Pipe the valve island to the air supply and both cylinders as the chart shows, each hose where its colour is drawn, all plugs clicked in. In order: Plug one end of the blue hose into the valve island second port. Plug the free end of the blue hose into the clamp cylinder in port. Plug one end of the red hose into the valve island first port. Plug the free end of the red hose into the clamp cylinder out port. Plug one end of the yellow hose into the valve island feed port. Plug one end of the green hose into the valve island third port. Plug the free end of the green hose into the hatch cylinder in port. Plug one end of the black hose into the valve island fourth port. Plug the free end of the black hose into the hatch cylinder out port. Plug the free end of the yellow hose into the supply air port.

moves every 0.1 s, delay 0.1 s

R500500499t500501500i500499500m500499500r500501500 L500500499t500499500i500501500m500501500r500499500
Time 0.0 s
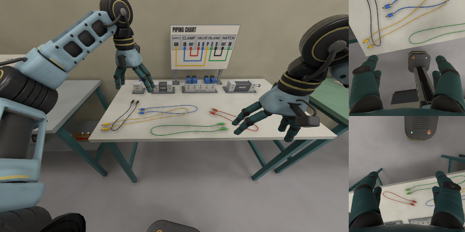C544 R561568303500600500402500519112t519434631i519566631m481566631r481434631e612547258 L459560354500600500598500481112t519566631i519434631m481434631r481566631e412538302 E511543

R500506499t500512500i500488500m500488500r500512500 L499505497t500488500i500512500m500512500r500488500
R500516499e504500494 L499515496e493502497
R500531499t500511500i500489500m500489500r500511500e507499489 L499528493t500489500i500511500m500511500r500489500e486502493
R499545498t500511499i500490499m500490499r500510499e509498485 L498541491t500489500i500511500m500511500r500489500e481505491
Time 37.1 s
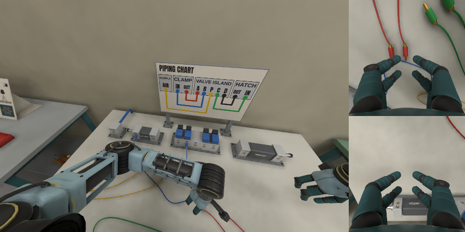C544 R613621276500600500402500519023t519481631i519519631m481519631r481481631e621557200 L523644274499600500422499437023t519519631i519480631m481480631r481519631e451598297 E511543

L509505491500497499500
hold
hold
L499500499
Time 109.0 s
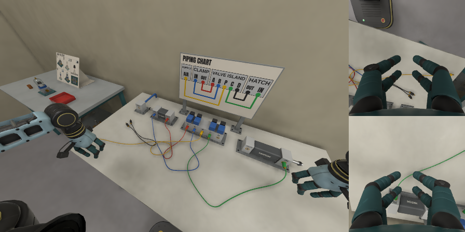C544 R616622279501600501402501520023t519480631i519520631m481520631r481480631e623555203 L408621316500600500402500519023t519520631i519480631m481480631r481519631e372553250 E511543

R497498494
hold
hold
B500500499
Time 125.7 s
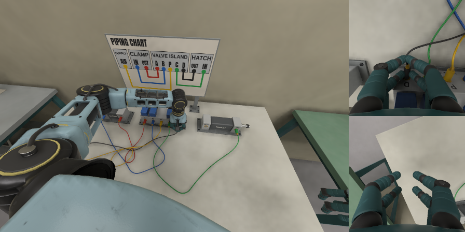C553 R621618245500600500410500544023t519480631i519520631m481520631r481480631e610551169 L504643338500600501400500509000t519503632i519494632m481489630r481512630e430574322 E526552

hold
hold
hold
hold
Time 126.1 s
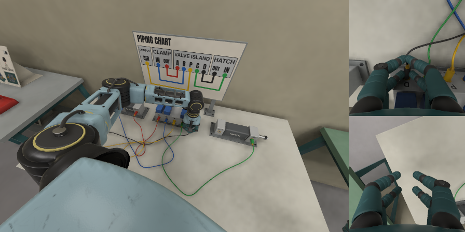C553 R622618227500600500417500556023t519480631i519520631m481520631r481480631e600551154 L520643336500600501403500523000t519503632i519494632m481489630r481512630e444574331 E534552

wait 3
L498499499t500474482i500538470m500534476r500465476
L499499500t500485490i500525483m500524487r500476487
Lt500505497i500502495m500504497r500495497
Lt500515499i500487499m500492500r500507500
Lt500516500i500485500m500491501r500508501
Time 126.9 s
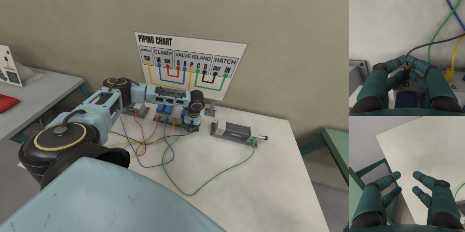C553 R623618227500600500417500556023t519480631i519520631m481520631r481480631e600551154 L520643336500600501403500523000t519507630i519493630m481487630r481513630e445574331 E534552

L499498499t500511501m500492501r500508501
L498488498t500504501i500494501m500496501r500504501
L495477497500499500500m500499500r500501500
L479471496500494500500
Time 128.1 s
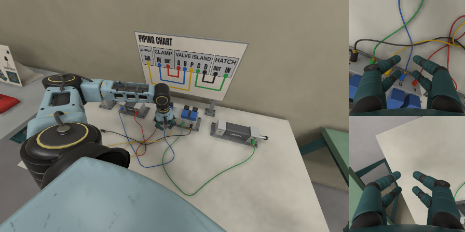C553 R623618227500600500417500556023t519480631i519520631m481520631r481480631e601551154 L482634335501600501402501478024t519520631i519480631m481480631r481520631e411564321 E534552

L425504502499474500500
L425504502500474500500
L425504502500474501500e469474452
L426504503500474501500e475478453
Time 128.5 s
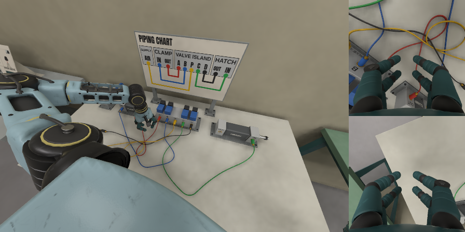C553 R623618227500600500417500556023t519480631i519520631m481520631r481480631e601551155 L457636336501600501414501450024t519520631i519480631m481480631r481520631e395553305 E534552

L426504503499474501500
L426504503499475500500
L425504503500475500500
L425504503500474500500
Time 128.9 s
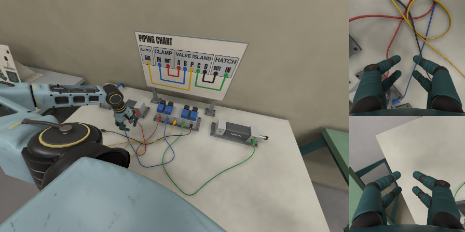C553 R623618227500600500417500556023t519480631i519520631m481520631r481480631e601551155 L432637338501600500433500426024t519520631i519480631m481480631r481520631e387545290 E534552

L425505503500474501500e494491473
L428507503500476501500
L434510503500478501500
L446511503500481501500
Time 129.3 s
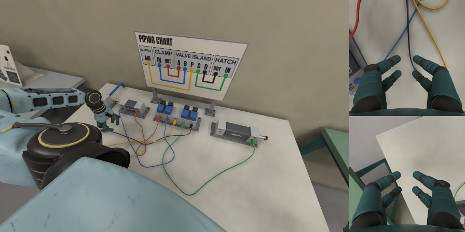C553 R623618227500600500417500556023t519480631i519520631m481520631r481480631e601551155 L407639339501600500458500409024t519520631i519480631m481480631r481520631e385542280 E534552

L459511502500485501500
L474508501500491501500
L486504500500495501500
L495501500
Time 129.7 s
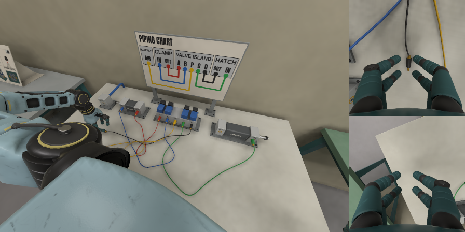C553 R623618227500600500417500556023t519480631i519520631m481520631r481480631e601551155 L393643340500600500473500404024t519520631i519480631m481480631r481520631e385542279 E534552

hold
hold
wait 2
L501500499
hold
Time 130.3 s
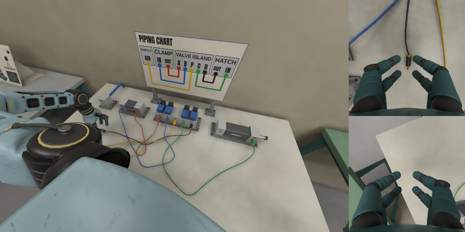C553 R623618227500600500417500556023t519480631i519520631m481520631r481480631e601551155 L393643340500600500474500403024t519520631i519480631m481480631r481520631e385542279 E534552

hold
L501500500
hold
hold
hold
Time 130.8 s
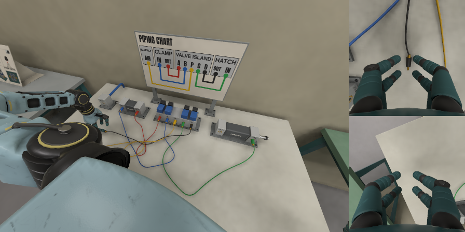C553 R623618227500600500417500556023t519480631i519520631m481520631r481480631e601551155 L393643340500600500474500403024t519520631i519480631m481480631r481520631e385542280 E534552

L502504498500498500500
L504510497500495500500
L506517496500492500500
L505522496500491500500
L504522498501493500500
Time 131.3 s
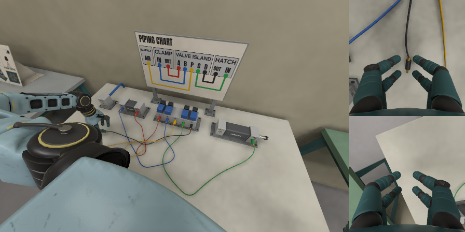C553 R623618227500600500417500556023t519480631i519520631m481520631r481480631e601551155 L394646340500600500479500402024t519520631i519480631m481480631r481520631e385543281 E534552

L502519499
L501512499
L500506499
hold
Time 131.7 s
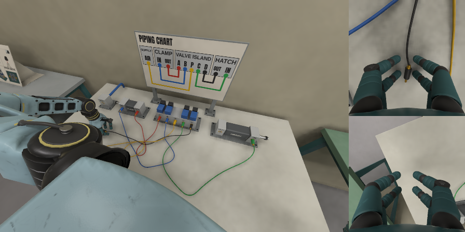C553 R623618227500600500417500556023t519480631i519520631m481520631r481480631e601551155 L395653339500600500485500401024t519520631i519480631m481480631r481520631e386545285 E534552

Li500501500
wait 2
Lt500495500i500505500m500505500r500495500
hold
Lt500495500i500505500r500495500
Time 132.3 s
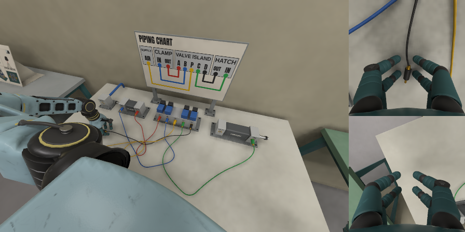C553 R623618227500600500417500556023t519480631i519520631m481520631r481480631e601551155 L395653339500600500485500401022t519519631i519481631m481481631r481519631e386545285 E534552

Lt500495500i500505500m500505500r500495500
Lt500495500i500505500m500505500r500495500
Lt500495500i500505500m500502500r500499500
Lt500495500i500505500m500499500
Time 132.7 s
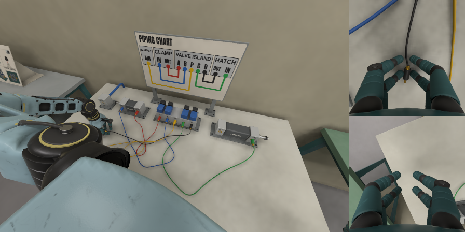C553 R623618227500600500417500556023t519480631i519520631m481520631r481480631e601551155 L395653339500600500485500401010t519512631i519486631m481486631r481514631e386545285 E534552

Lt500495500i500505500r500501500
Lt500495500i500505500
Lt500495500i500505500
Lt500494500i500506500
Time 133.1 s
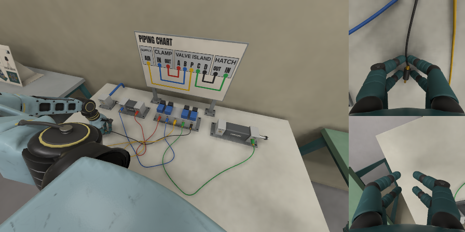C553 R623618227500600500417500556023t519480631i519520631m481520631r481480631e601551155 L395653339500600501485501401001t519507631i519490632m481485631r481515631e386545285 E534552

Lt500493499i500507499
Lt500493496i500510495m500509497r500492497
Lt500482490i500526485m500525489r500476489
Lt500474483i500538473m500536478r500464478
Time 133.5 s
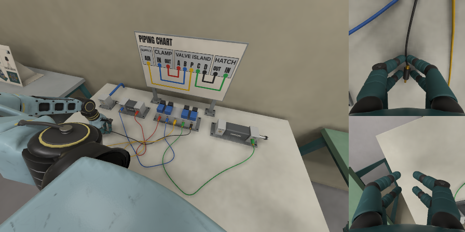C553 R623618227500600500417500556023t519480631i519520631m481520631r481480631e601551155 L395653339500600501485501401000t518506633i519490633m481486631r481514631e386545285 E534552

Lt500471480i500541469m500537474r500462474
L499496500
L500484500500501500500t500471481e497497487
L507471498500505500500m500536475e497491482
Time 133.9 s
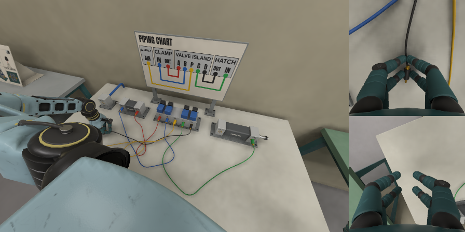C553 R623618227500600500417500556023t519480631i519520631m481520631r481480631e601551155 L395653339500600500485500401000t518506632i519492632m481489630r481512630e386545285 E534552

L519460494500509500500e497487477
L535463490500514500500
L552475487500517500500
L564488485500519500500
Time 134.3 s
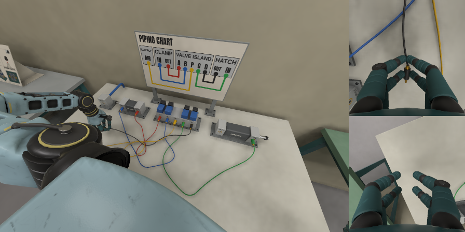C553 R623618227500600500417500556023t519480631i519520631m481520631r481480631e601551155 L401642338500600501476501403000t518505632i519492632m481489630r481512630e385541278 E534552

L571497484499520500500
L572500484499520500500e503509522
L572501484500520499500e506515529
L571501484500520499500t500472481e507518533
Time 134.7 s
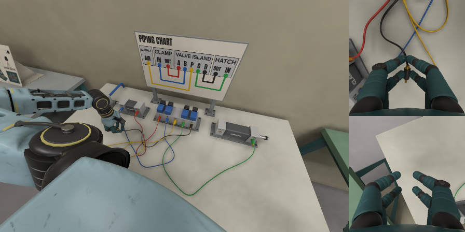C553 R623618227500600500417500556023t519480631i519520631m481520631r481480631e601551155 L423639333499600501455500411000t519505632i519492632m481489630r481512630e386541282 E534552

L571500484500520499500e511521539
L571500484500520499500
L571501484500519499500
L570501484500519499500
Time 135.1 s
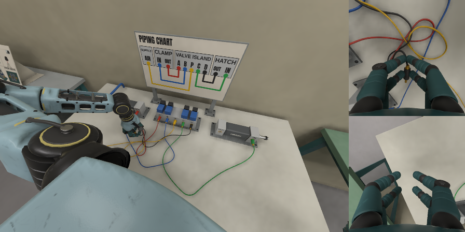C553 R623618227500600500417500556023t519480631i519520631m481520631r481480631e601551155 L448640328499600501435500424000t519505632i519492632m481489630r481512630e389548295 E534552

L570501484500519499500
L570501484500520499500
L570501484500520499500
L570501484500520499500
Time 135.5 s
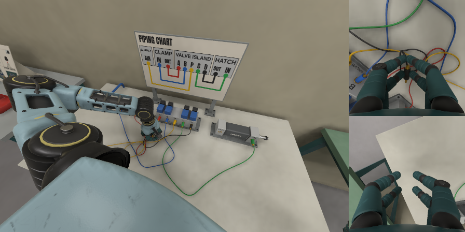C553 R623618227500600500417500556023t519480631i519520631m481520631r481480631e601551155 L472640322499600501419500441000t519505632i519492632m481489630r481512630e401559312 E534552

L569500484500520500500e564528538
L569500485500520500500
L569500485500520499500
L569500485500520499500
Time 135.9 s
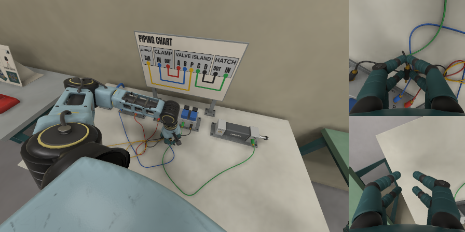C553 R623618227500600500417500556023t519480631i519520631m481520631r481480631e601551155 L496640317499600501408499461000t519505632i519492632m481489630r481512630e422570326 E534552

L569501485500519499500
L569501486500519499500i500539470
L569501487500520499500e571507499
L569500487500520499500e569503494
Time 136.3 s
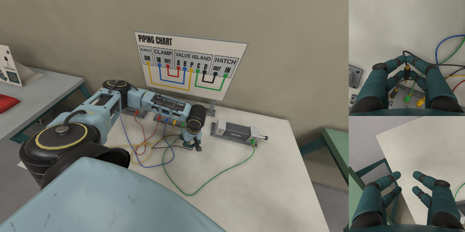C553 R623618227500600500417500556023t519480631i519520631m481520631r481480631e600551154 L520641312499600500401499484000t519505632i519493632m481489630r481512630e447576331 E534552

L569500488500520499500e568501488
L566501494500518498500e562500484
L561503503500515498500
L548505514500511498500
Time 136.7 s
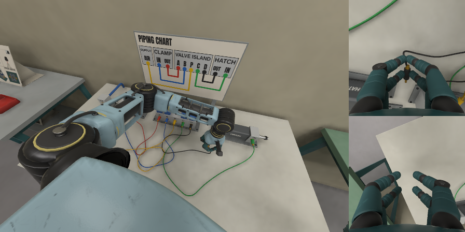C553 R623618227500600500417500556023t519480631i519520631m481520631r481480631e600551154 L544641308498600500400498507000t519505631i519493632m481489630r481512630e471577327 E534552

L532506523
L516505525500503498500
L506503519
hold
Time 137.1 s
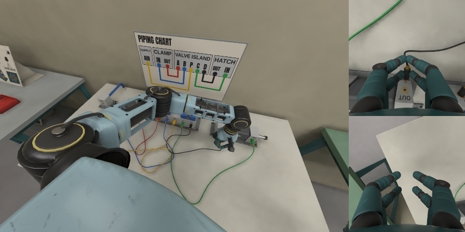C553 R622618227500600500417500556023t519480631i519520631m481520631r481480631e600551155 L557643314499600500401499517000t519505631i519493632m481489630r481512630e482576323 E534552

L499501504
hold
hold
hold
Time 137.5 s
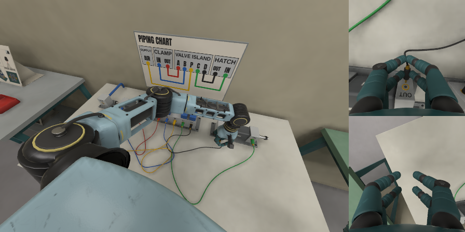C553 R622618227500600500417500556023t519480631i519520631m481520631r481480631e600551154 L558644317500600500402500517000t519505631i519493632m481489630r481512630e482577322 E534552

hold
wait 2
L497499500
hold
hold
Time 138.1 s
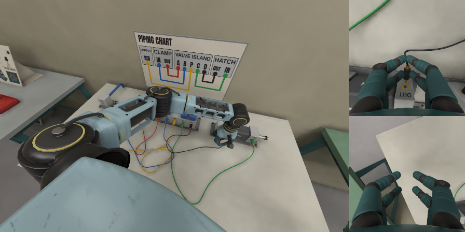C553 R622618227500600500417500556023t519480631i519520631m481520631r481480631e600551154 L558644317500600500402500517000t519505631i519493632m481489630r481512630e482577323 E534552

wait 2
L499499502500501500500
L499498505500502500500
L499498507500503500500
L499498507
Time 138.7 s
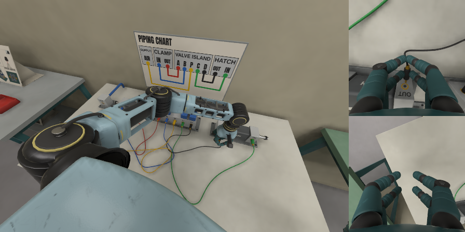C553 R622618227500600500417500556023t519480631i519520631m481520631r481480631e600551154 L558644318500600500402500518000t519505631i519493632m481489630r481512630e482576323 E534552

L500499506
L500499505
L500499505
L500499505
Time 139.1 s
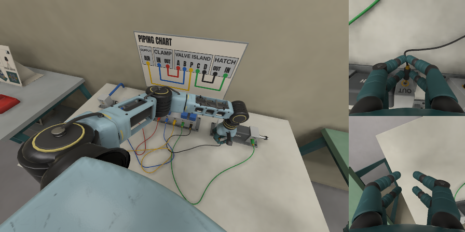C553 R622618227500600500417500556023t519480631i519520631m481520631r481480631e600551154 L558643320500600500402500520000t519505631i519493632m481489630r481512630e482576323 E534552

L501499506
L501499507
L501499508
L501500510
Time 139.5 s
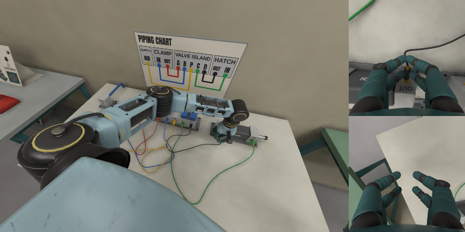C553 R622618227500600500417500556023t519480631i519520631m481520631r481480631e600551155 L559643322500600499402500520000t519505631i519493631m481489630r481512630e483576323 E534552

L501500511
L502500512501500500500
hold
hold
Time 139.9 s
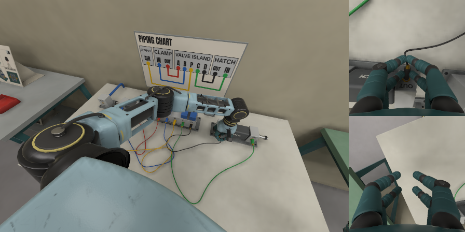C552 R623618227500600500417500556023t519480631i519520631m481520631r481480631e601551156 L560643324500600499402500520000t519505631i519493631m481489630r481512630e484576323 E534552

L499499503
L498499500
L497499499
L497499498
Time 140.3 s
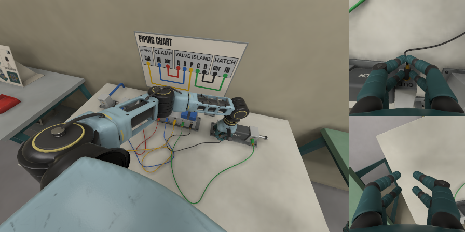C552 R623618227500600500417500556023t519480631i519520631m481520631r481480631e601551156 L560643325500600500402500520000t519505631i519493631m481489630r481512630e484576322 E534552

L497499498
hold
hold
L498499499t500473482i500538471r500464475
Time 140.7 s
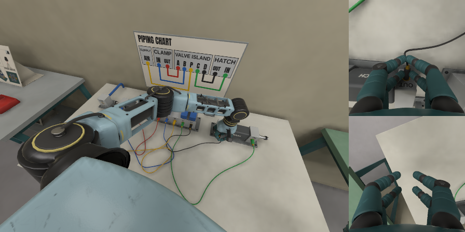C553 R622618227500600500417500556023t519480631i519520631m481520631r481480631e600551154 L559643324500600500402500521000t519505631i519493631m481489630r481512630e483576322 E534552

L499499500t500482488i500529480m500527483r500472483
Lt500500496i500507494m500508495r500491495
Lt500513499i500490499m500494500r500506500
Lt500514500i500487500m500492501r500508501
L499498500t499514501i500485501m500492501r500508501
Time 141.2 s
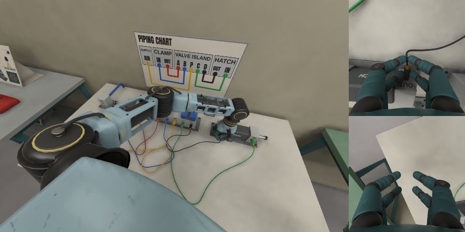C553 R622618227500600500417500556023t519480631i519520631m481520631r481480631e600551154 L560643324500600500402500520006t519512630i519490630m481486630r481515630e484576322 E534552

L498491499t500505501i500492501r500505501
L497483497i500498500m500498500r500501500
L495472490i500501500
L493467482t500499500e495485508
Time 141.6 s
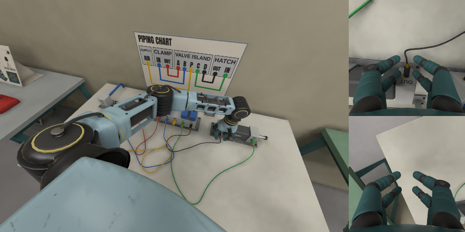C553 R622618227500600500417500556023t519480631i519520631m481520631r481480631e600551154 L559640323500600500402500520025t519520631i519479631m481480631r481520631e483575322 E534552

L490472471
L487481464
L488491464
L489495470
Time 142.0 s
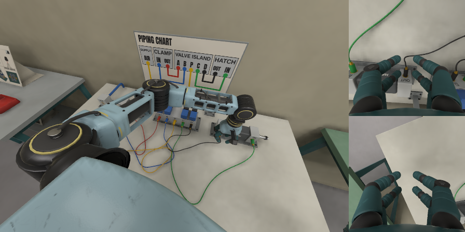C553 R622618227500600500417500556023t519480631i519520631m481520631r481480631e600551154 L556631314500600501402500520024t519520631i519480631m481480631r481520631e481571325 E534552

L493498481
L495499489
hold
hold
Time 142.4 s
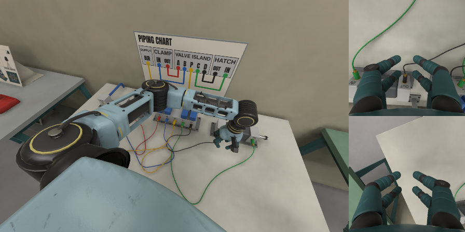C553 R622618227500600500417500556023t519480631i519520631m481520631r481480631e600551155 L555630307500600500402500520024t519520631i519480631m481480631r481520631e480572325 E534552

hold
hold
B499504504
B497515517
B494529534
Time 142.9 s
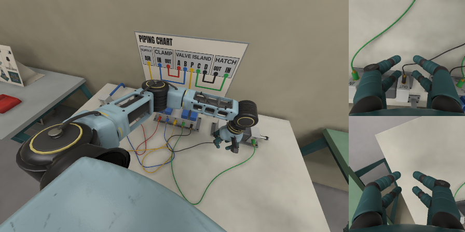C552 R622618227500600500417500556023t519480631i519520631m481520631r481480631e599551154 L554630307499600500402499520024t519520631i519480631m481480631r481520631e480572326 E534552

B490542549
B487551559
B487554563
B488551560
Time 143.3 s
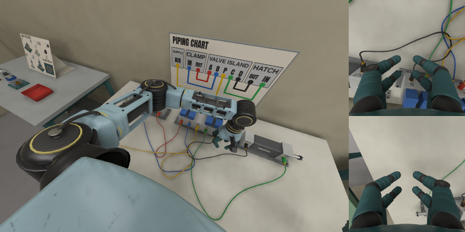C553 R621618227500600500417500556023t519480631i519520631m481520631r481480631e601551150 L553630307500600500402500520023t519520631i519480631m481480631r481520631e484572324 E534552

B490543551
B492530536
B496515518
hold
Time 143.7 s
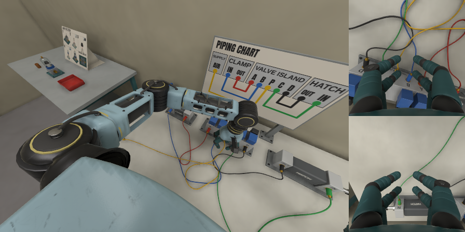C553 R623617226500600500417501556023t519480631i519520631m481520631r481480631e603551152 L555630306500600500402500520023t519520631i519480631m481480631r481520631e484572324 E534552

hold
hold
hold
hold
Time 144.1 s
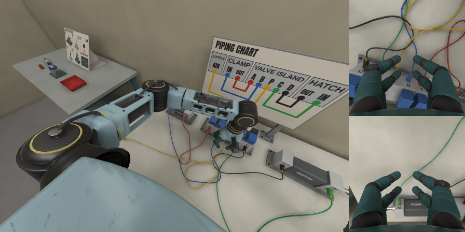C553 R622618227500600500417500556023t519480631i519520631m481520631r481480631e599551155 L554630307499600500402499520023t519520631i519480631m481480631r481520631e479572326 E534552

hold
hold
hold
L489500502500497500500
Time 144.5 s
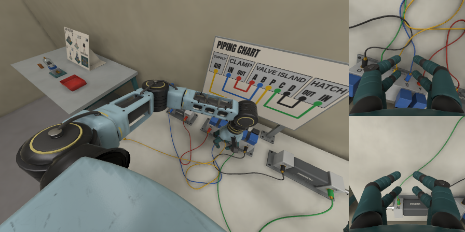C553 R623618227500600500417500556023t519480631i519520631m481520631r481480631e600551154 L555630307500600500402500520023t519520631i519480631m481480631r481520631e480572325 E534552

L476501506500493500500
L459502511500488500500
L447503514500484500500
L438503516500481500500
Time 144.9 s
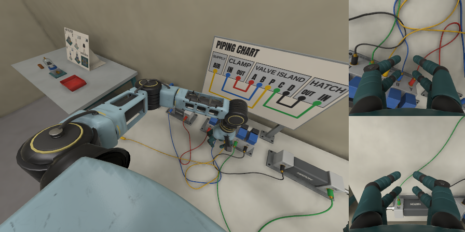C553 R622618227500600500417500556023t519480631i519520631m481520631r481480631e600551155 L546631310500600500401500511023t519520631i519480631m481480631r481520631e473572328 E534552

L434504517500479500500
L432504518500479501500e433496506
L431504518499479501500e432494500
L430504518499478501500e430489495
